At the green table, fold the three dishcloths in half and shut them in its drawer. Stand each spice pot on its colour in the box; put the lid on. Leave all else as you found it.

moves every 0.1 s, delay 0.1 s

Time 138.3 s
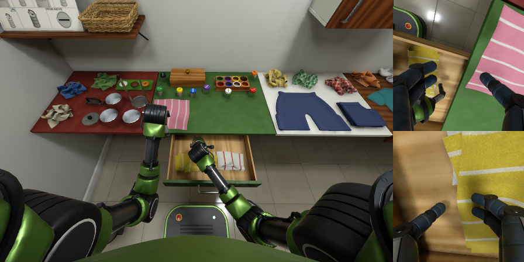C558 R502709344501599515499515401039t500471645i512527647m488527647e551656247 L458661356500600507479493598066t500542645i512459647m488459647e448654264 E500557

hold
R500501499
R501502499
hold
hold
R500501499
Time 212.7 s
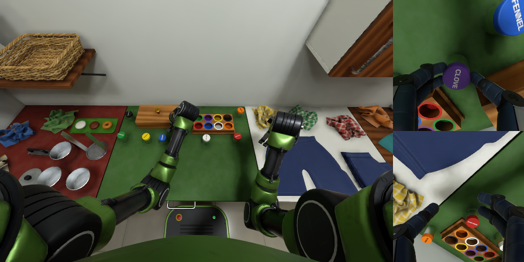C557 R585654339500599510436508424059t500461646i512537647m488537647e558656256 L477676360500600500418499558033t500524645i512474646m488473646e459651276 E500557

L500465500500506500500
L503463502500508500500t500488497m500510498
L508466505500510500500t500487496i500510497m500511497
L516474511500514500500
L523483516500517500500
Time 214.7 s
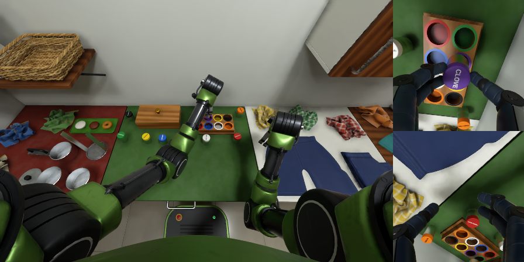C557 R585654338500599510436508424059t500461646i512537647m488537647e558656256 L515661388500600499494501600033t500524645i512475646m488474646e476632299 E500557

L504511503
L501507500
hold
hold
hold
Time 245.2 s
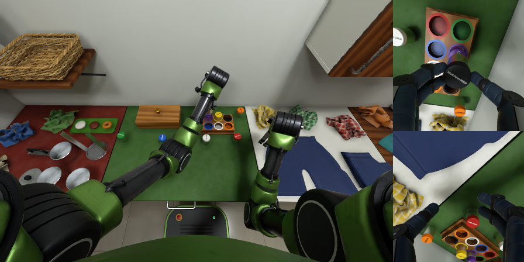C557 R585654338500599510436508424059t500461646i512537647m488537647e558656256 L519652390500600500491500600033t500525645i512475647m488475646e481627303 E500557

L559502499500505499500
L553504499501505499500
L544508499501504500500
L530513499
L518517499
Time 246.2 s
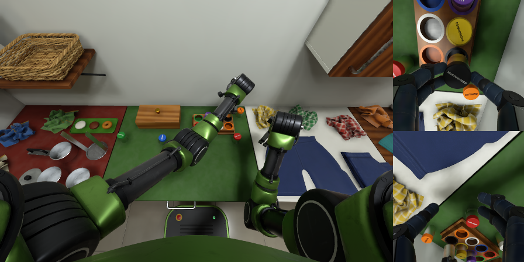C557 R585654338500599510436508424059t500461646i512537647m488537647e558656256 L548662390500600500499500600033t500525645i512475647m488475646e494614305 E500557

hold
hold
hold
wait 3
L498499498
hold
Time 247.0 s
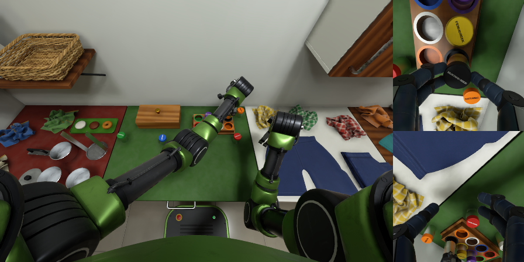C557 R585654338500599510436508424059t500461646i512537647m488537647e558656256 L548665390500600500499500600033t500525645i512475647m488475646e494615305 E500557

hold
hold
L499500497
L499501496
L499504496
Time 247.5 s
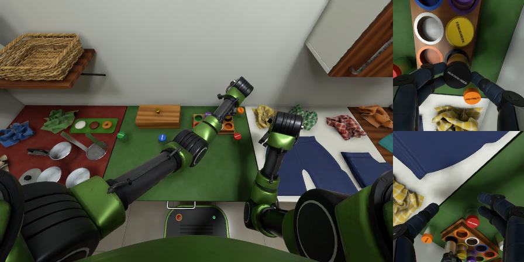C557 R585654338500599510436508424059t500461646i512537647m488537647e558656256 L548665390500600500499500600033t500525645i512475647m488475646e494615305 E500557

L499505497
L500507498
L500509499
L499511499
L499512499
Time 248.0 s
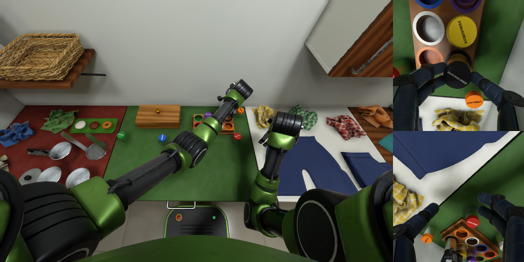C557 R585654338500599510436508424059t500461646i512537647m488537647e558656256 L548668389500600500499500600033t500525645i512475647m488475646e494616304 E500557

L499512499
L499511499
L499509499
L499506499
L499504499
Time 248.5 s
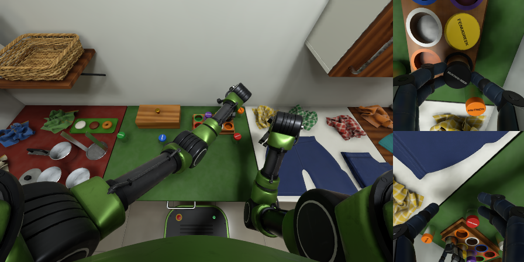C557 R585654338500599510436508424059t500461646i512537647m488537647e558656256 L548673389500600500499500600033t500525645i512475647m488475646e494616304 E500557

L499502499
hold
L499499499
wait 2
Lt500494499i500506499m500505499
Lt500499500i500501500m500501500
Lt500501500i500498500m500498500
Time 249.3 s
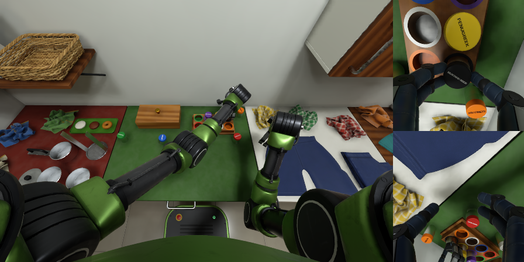C557 R585654338500599510436508424059t500461646i512537647m488537647e558656256 L548674389500600500499500600033t500525645i512475647m488475646e494616304 E500557

Lt500502500i500497500m500497500
Lt500503500i500496500m500496500
Lt500508500i500492500m500492500
Lt500508500
hold
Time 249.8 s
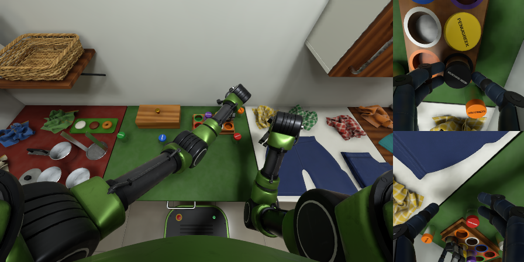C557 R585654338500599510436508424059t500461646i512537647m488537647e558656256 L548674389500600500499500600040t500529645i512471647m488471647e494616304 E500557

hold
hold
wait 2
L499494499
L499487498
L499477499
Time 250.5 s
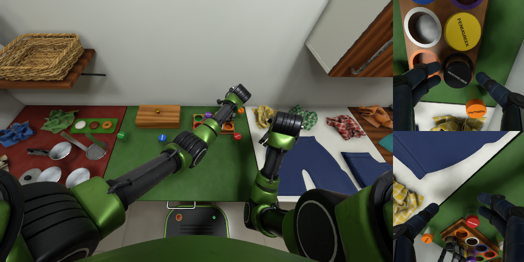C557 R585654338500599510436508424059t500461646i512537647m488537647e558656256 L548674389500600500499500600053t500536645i512465647m488465646e494616304 E500557

L498470498
L493467497500499500500
L485469495500496500500
L472477493500492500500
L459484490500489500500
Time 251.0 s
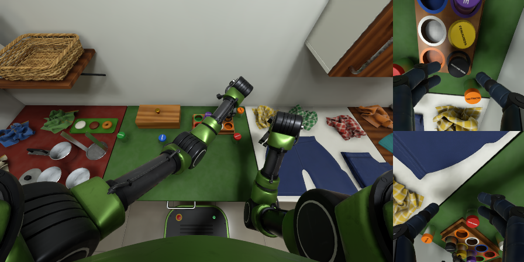C557 R585654338500599510436508424059t500461646i512537647m488537647e558656256 L547664389500600501498499600053t500536645i512465647m488465646e493617304 E500557

L448491487500485500500
L441495486499483500500
L438497484499482500500
L436498484499482500500
L437499484500482500500
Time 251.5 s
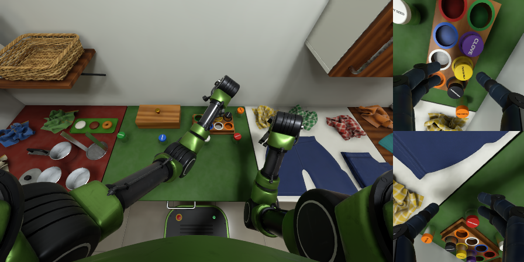C557 R585654338500599510436508424059t500461646i512537647m488537647e558656256 L526660384500600500477500597053t500536645i512465647m488465646e484628299 E500557

L436499484500482501500
L436499484500481501500
L436499484499481501500
L436499484499481500500
L436499484499482500500
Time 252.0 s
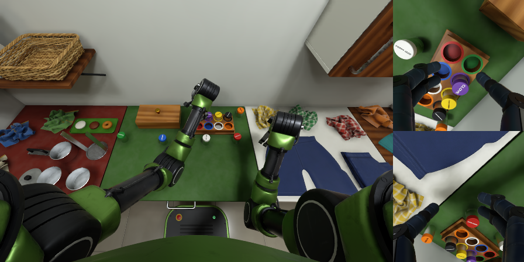C557 R585654339500599510436508424059t500461646i512537647m488537647e558656256 L502659378500600501454500589053t500536645i512465647m488465646e473638293 E500557

L437499484500482500500
L436499484500482501500
L437499484500481501500
L436499484500481501500
L436499484500481501500
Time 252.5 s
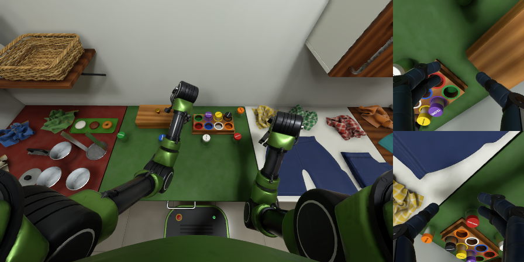C557 R585654339500599510436508424059t500461646i512537647m488537647e558656256 L477659373500600501433500575053t500536645i512465647m488465646e463644289 E500557

L437498484500482500500
L437498484499482500500
L437498484499482500500
L436499485499481501500
L437499485500482501500
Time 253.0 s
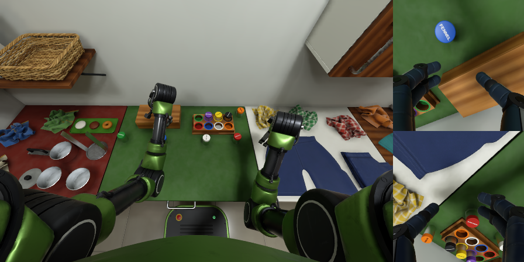C557 R585654339500599510436508424059t500461646i512537647m488537647e558656256 L455659367500600500419500558053t500536645i512465647m488465646e454647285 E500557

L438500485500483501500
L439500485500485500500
L441500486500488500500
L443501487500490500500
L446502488500493501500
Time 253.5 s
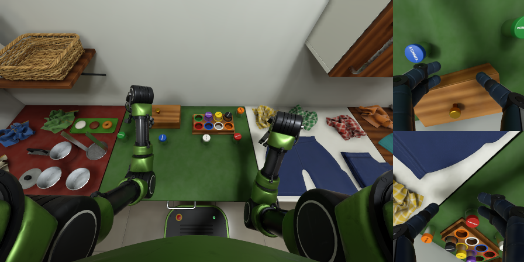C557 R585654339500599510436508424059t500461646i512537647m488537647e559656256 L431659362500600500408500539053t500536645i512465647m488465646e446649282 E500557

L447502488500494501500
L447502488500495501500
L447502489500495501500
L449503489500495500500
L453505490500495500500
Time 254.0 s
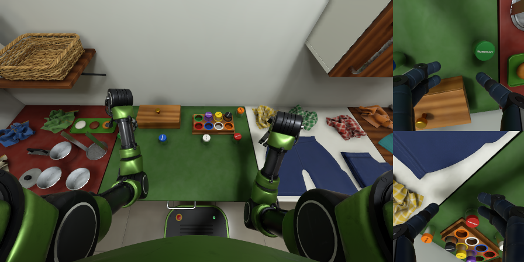C557 R585654339500599510436508424059t500461646i512537647m488537647e559656256 L408660358500600500405500530053t500536645i512465647m488465646e439650280 E500557

L461509491
L471512493500497501500
L483514496
L492514497
L497510499
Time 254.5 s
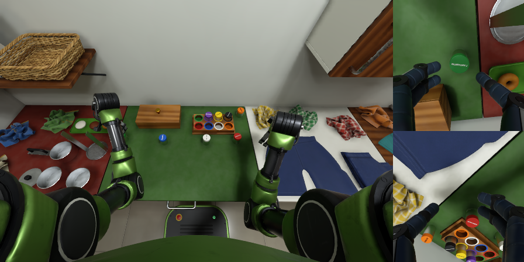C557 R585654339500599510436508424059t500461646i512537647m488537647e559656256 L396664355500600500403500526053t500536645i512465647m488465646e435650279 E500557

hold
hold
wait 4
L501499499
L502499499
hold
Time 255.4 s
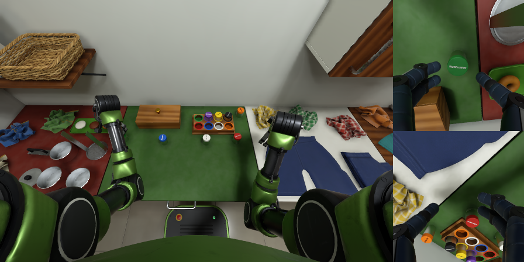C557 R585654339500599510436508424059t500461646i512537647m488537647e559656256 L395666355500600500403500525053t500536645i512465647m488465646e435650278 E500557

hold
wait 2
L500503499
L500507499
L500513499
L499518500
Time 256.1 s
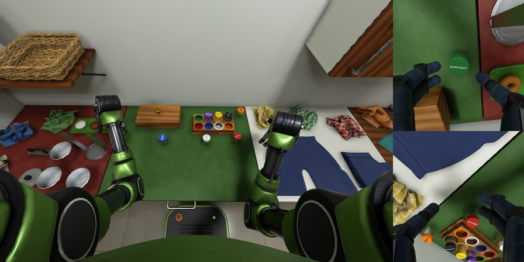C557 R585654339500599510436508424059t500461646i512537647m488537647e559656256 L395667355500600500403500525053t500536645i512465647m488465646e435651277 E500557

L499521500
L499521500
L500518499
L500515499
L500509499
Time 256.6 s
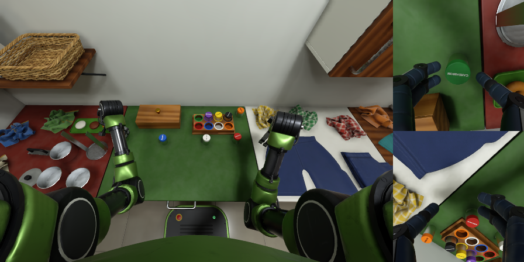C557 R585654339500599510436508424059t500461646i512537647m488537647e559656256 L395674355500600500403500526053t500536645i512465647m488465646e436652275 E500557

hold
hold
hold
hold
Lt500495500i500505500m500505500
hold
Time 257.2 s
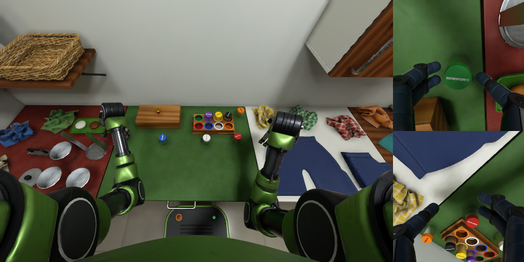C557 R585654339500599510436508424059t500461646i512537647m488537647e559656256 L395677355500600500403500525053t500536645i512465647m488465646e436652274 E500557

Lt500495500i500505500m500505500
Lt500495500i500505500m500505500
Lt500495500i500505500m500505500
Lt500495500i500506500m500505500
Lt500495500i500506500m500505500
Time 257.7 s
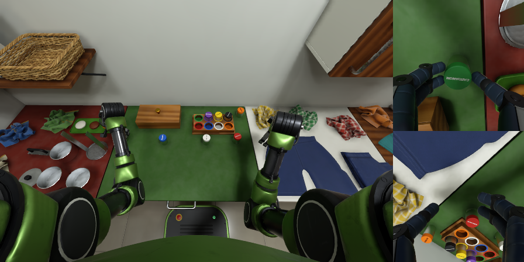C557 R585654339500599510436508424059t500461646i512537647m488537647e559656256 L395677355500600500403500525038t500528646i512473647m488473647e436652274 E500557

Lt500501500i500506500m500499500
Lt500497499i500502499m500502499
Lt500492497i500505498m500506498
Lt500488497i500506498m500508498
Lt500490497
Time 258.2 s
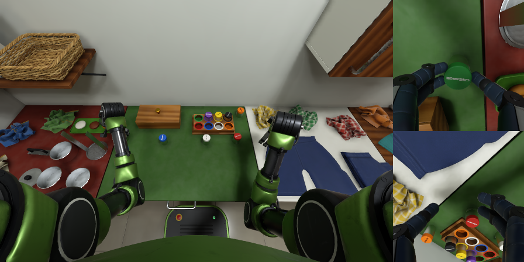C557 R585654339500599510436508424059t500461646i512537647m488537647e559656256 L395677355500600500403500525035t500527645i512476647m488474646e436652274 E500557

Lt500491498i500507498
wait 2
L500493499
L500485499
L500474500
L500466500
L500460499
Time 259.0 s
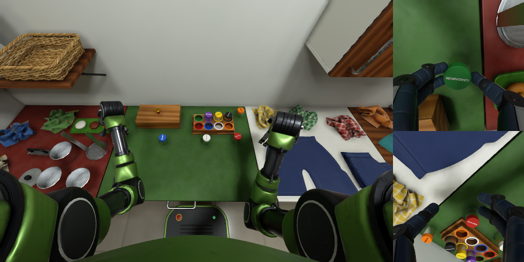C557 R585654339500599510436508424059t500461646i512537647m488537647e559656256 L395674355500600500403500525033t500526645i512476647m488474646e436651275 E500557

L501458499
L506461501500502500500t500490497i500508497m500508498
L514466503500505500500t500489497i500509497m500509498
L526475507500509500500t500487496i500510497m500510497
L537483511500513500500m500510498
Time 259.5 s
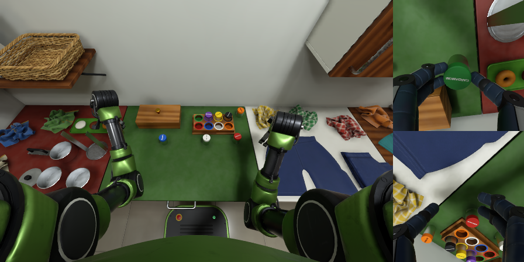C557 R585654339500599510436508424059t500461646i512537647m488537647e559656256 L396659356499600500404499527033t500525645i512476646m488474646e434649281 E500557

L547491514500516500500
L553495516500518499500t500488497
L557498517500519499500
L558499517500520499500
L558499517500520500500
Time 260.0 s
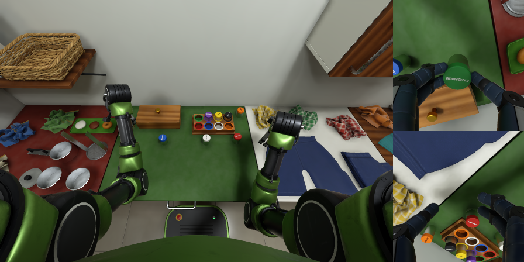C557 R585654339500599510436508424059t500461646i512537647m488537647e559656256 L411655361499600500410500544033t500525645i512476646m488474646e439648283 E500557

L558499517500520500500
L558499517501520500500
L558499517501520499500
L558500517500520499500
L558499517500520499500
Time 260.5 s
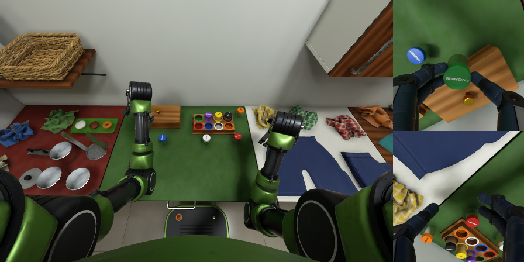C557 R585654339500599510436508424059t500461646i512537647m488537647e559656256 L434655368499600500425499566033t500525645i512476646m488474646e447648285 E500557

L557499517500520500500
L558499517501520499500
L558499517500520499500
L558499517500520499500
L558499517500520500500
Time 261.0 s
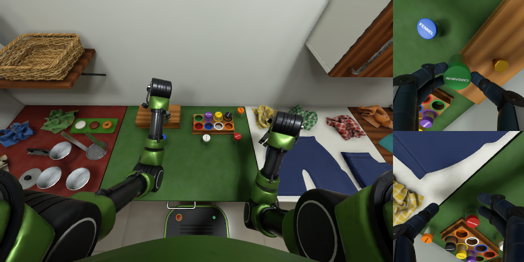C557 R585654339500599510436508424059t500461646i512537647m488537647e558656256 L458655375500600500448500585033t500525645i512476646m488474646e454645289 E500557

L557499517501521500500
L557499517501520499500
L557499517501520499500
L557499517500520499500
L557499517500520499500
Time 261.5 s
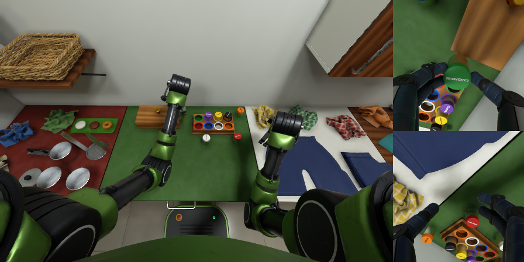C557 R585654339500599510436508424059t500461646i512537647m488537647e558656256 L481655383500600500473500596033t500525645i512476646m488474646e462641294 E500557

L552501516500518499500
L545504513501516499500
L533509509501512500500
L522514505501508500500
R499499499 L511518503
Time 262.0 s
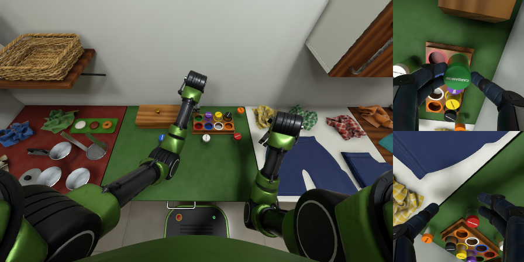C557 R585654338500599510436508424059t500461646i512537647m488537647e558656256 L500656389500600500496500600033t500525645i512476646m488474646e469636299 E500557

L504520501
L501519499
L500515499
L499509499
Lm500511497
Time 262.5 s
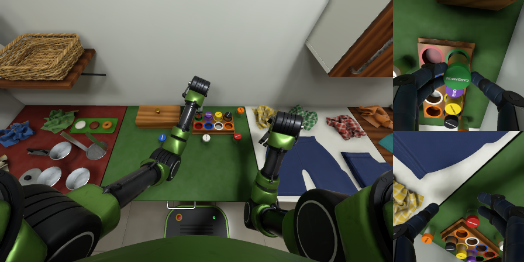C557 R585654338500599510436508424059t500461646i512537647m488537647e558656256 L503663390500600500499500600033t500525645i512476646m488474646e470636298 E500557

hold
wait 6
L498499499
hold
hold
L500501498
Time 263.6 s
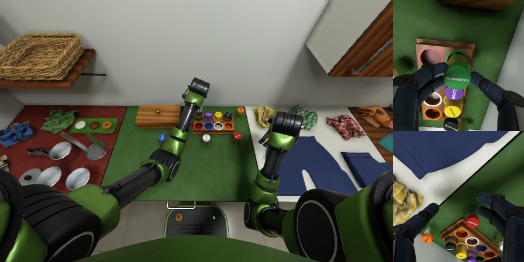C557 R585654339500599510436508424059t500461646i512537647m488537647e558656256 L503665390500600500499500600033t500525645i512476646m488474646e469637297 E500557

L501502497
L501504497
L500506498
L500508499
L499510499
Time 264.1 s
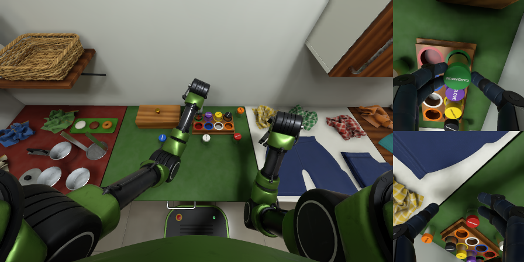C557 R585654339500599510436508424059t500461646i512537647m488537647e558656256 L503666389500600500499500600033t500525645i512476646m488474646e469637297 E500557

L499511499
L499512499
L499512499
L499511499
L499509499
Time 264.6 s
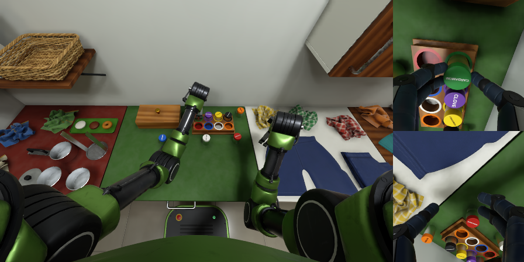C557 R585654339500599510436508424059t500461646i512537647m488537647e558656256 L503670389500600500499500600033t500525645i512476646m488474646e469638296 E500557

L499507499
L500504499
L500502499
L500501499
hold
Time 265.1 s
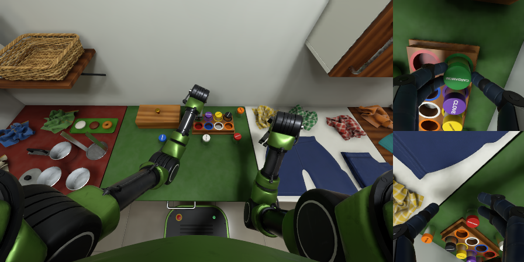C557 R585654339500599510436508424059t500461646i512537647m488537647e558656256 L503674389500600500499500600033t500525645i512476646m488474646e468638295 E500557

hold
Lt500491498i500507499m500508498
Lt500497499i500502499m500503499
Lt500501500i500499500m500499500
Lt500502500i500498500m500498500
Lt500503500i500497500m500497500
Lt500504500i500496500m500496500
Lt500509500i500491500m500492500
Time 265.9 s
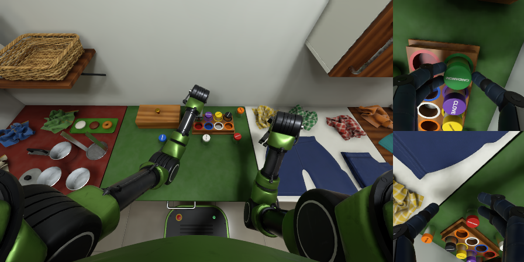C557 R585654339500599510436508424059t500461646i512537647m488537647e558656256 L503674389500600500499500600039t500529645i512473646m488472646e468638295 E500557

Li500492500
hold
hold
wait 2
L499493499
L499486499
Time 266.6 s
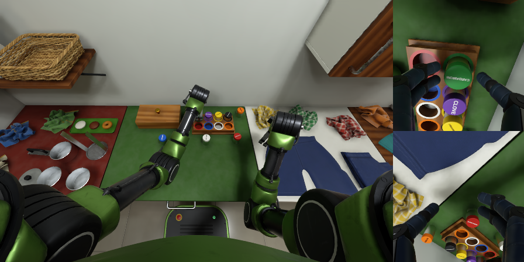C557 R585654339500599510436508424059t500461646i512537647m488537647e558656256 L503674389500600500499500600055t500537645i512465646m488465646e468638295 E500557

L499476499
L498469499
L493468495500498500500
L486471489500496500500
L475480480500493500500
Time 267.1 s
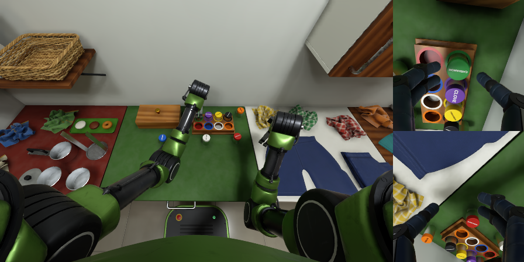C557 R585654339500599510436508424059t500461646i512537647m488537647e558656256 L503666389500600500499500600055t500537645i512465646m488465646e469637296 E500557

L465487473500490500500
L457493467500488500500
L453497463499486500500
L451499461499486500500
L450500461499485500500
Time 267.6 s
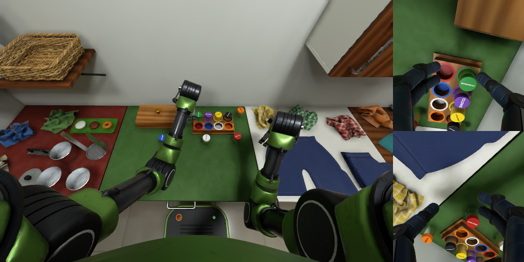C557 R585654339500599510436508424059t500461646i512537647m488537647e558656256 L490661379500600501487499599055t500537645i512465646m488465646e464643290 E500557

L451500461500485500500
L450500461500485500500
L451499460500485500500
L450499461499485500500
L452500462499486501500
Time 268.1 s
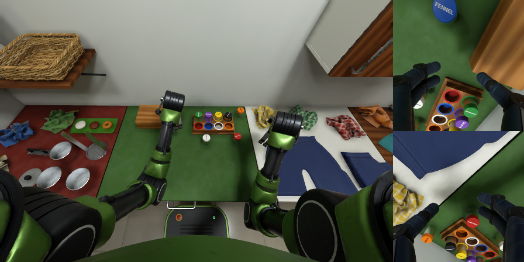C557 R585654339500599510436508424059t500461646i512537647m488537647e558656256 L473661366501600501469499595055t500537645i512465646m488465646e455650277 E500557

L455503465499487501500
L463507471500489501500
L472511477500492500500
L483513486500495500500
L492514492
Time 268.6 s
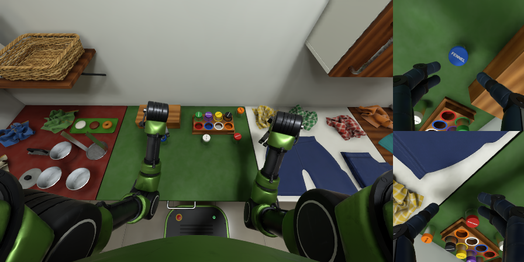C558 R585655337500599510435508424059t500461646i512537647m488537647e558658255 L455664351500600501452500588055t500537645i512465646m488465646e449656265 E500557

L497510497
hold
hold
hold
hold
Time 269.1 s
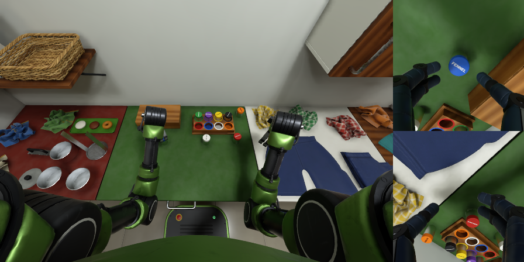C558 R585656337500599510435508424059t500461646i512537647m488537647e558658255 L453668350500600500450500587055t500537645i512465646m488465646e448657262 E500557

L500503499
L500507499
L500512500
L500516501
L499519501
L499520501
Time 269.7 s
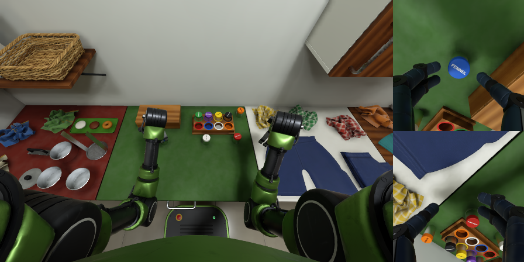C558 R585655337500599510435508424059t500461646i512537647m488537647e558658255 L453671350500600500450500587055t500537645i512465646m488465646e448657261 E500557

L499518501
L500514501
L500509500
hold
hold
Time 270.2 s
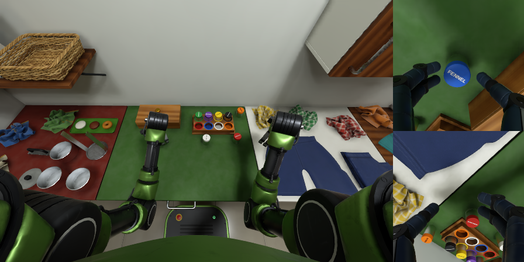C558 R585655337500599510435508424059t500461646i512537647m488537647e558658255 L453677351500600500450500587055t500537645i512465646m488465646e447658258 E500557

hold
hold
Lt500495500i500505500m500505500
hold
Li500505500m500505500
Lt500496500i500505500m500505500
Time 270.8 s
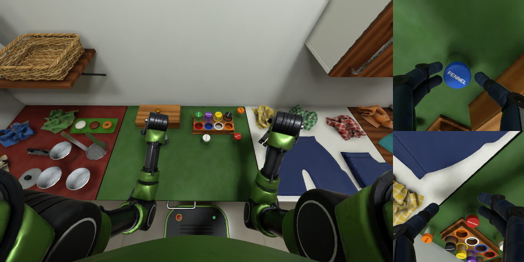C558 R585656337500599510435508424059t500461646i512537647m488537647e558658255 L453678351500600500450500587047t500533645i512469646m488468646e447658258 E500557

Lt500496500i500505500m500505500
Lt500496500i500505500m500505500
Lt500496500i500505500m500505500
Lt500496500i500505500m500505500
Lt500501500i500505500m500500501
Lt500498500i500501500m500502500
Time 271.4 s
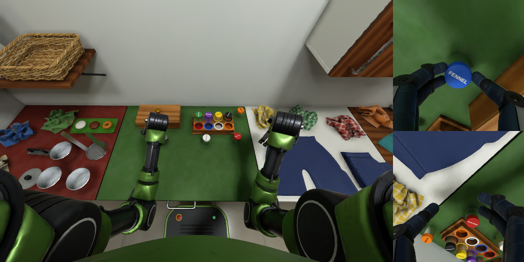C558 R585656337500599510435508424059t500461646i512537647m488537647e558658255 L453678351500600500450500587036t500528645i512475647m488475647e447658258 E500557

Lt500492498i500504498m500505498
Lt500486496i500507497m500509497
Li500509497m500510497
Lt500487496i500510497
Lt500488497m500511497
